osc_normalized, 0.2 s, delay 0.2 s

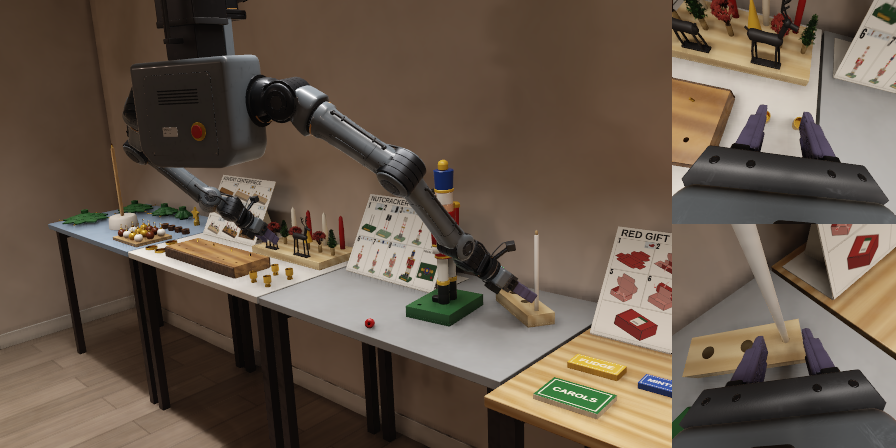R 402 -742 871, 49 -62 -61, -78 -62 -1, 50. L 513 203 933, 71 -20 -68, -27 -96 0, 47. Base. Camera -1368 -1188 1532, 84 49 -23, 49 -87 -7

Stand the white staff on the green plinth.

[0.035, -0.046, -0.043, 0.000, 0.000, 0.000, -0.06, 0.000, 0.000, 0.000, 0.000, 0.000, 0.000, 0.01, 0.000, 0.000, 0.000]
